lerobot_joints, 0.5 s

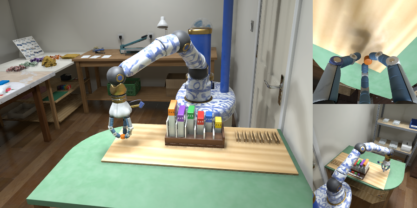R joints 11 50 -37 71 30 68 -48, 549 -293 70, 0 0 -100, 100 0 0, 24, tips 0 -20 147, 17 10 147, -17 10 147. Torso joints 514. Base. Camera 1473 51 596, -91 -19 -38, -18 98 -5
{"j1.pos": 10.6, "j2.pos": 49.5, "j3.pos": -37.0, "j4.pos": 71.3, "j5.pos": 29.9, "j6.pos": 68.4, "j7.pos": -48.5, "grip.pos": 17, "thumb_x.pos": 0.0, "thumb_y.pos": -19.6, "thumb_z.pos": 147.0, "index_x.pos": 17.4, "index_y.pos": 10.2, "index_z.pos": 146.7, "middle_x.pos": -17.2, "middle_y.pos": 10.0, "middle_z.pos": 146.8, "t1.pos": 514.3, "forward.pos": 0.0, "left.pos": 0.0, "turn_left.pos": 0.0}

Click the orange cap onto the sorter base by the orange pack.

{"j1.pos": -3.3, "j2.pos": 29.0, "j3.pos": -44.0, "j4.pos": 90.8, "j5.pos": 22.9, "j6.pos": 67.3, "j7.pos": -45.4, "grip.pos": 15, "thumb_x.pos": 0.0, "thumb_y.pos": -19.8, "thumb_z.pos": 147.1, "index_x.pos": 15.6, "index_y.pos": 10.0, "index_z.pos": 146.2, "middle_x.pos": -15.4, "middle_y.pos": 9.4, "middle_z.pos": 146.2, "t1.pos": 514.2, "forward.pos": -0.1, "left.pos": -0.1, "turn_left.pos": 0.0}
